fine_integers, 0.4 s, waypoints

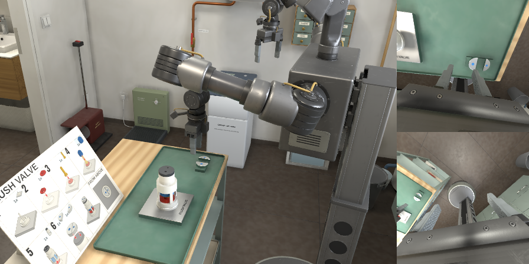R 314 -311 382, 0 0 -100, -48 -88 0, 110. L 451 111 121, 0 0 -100, 5 -100 0, 44. Camera -42 1214 838, 35 -81 -47, -91 -41 2
31406,-31058,38210,30437,-7718,10,11000,45066,11122,12128,-31375,-737,43,4432

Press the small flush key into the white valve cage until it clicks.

31381,-31025,38216,30442,-7715,6,11000,45017,2224,6850,-31365,-2429,33,3732
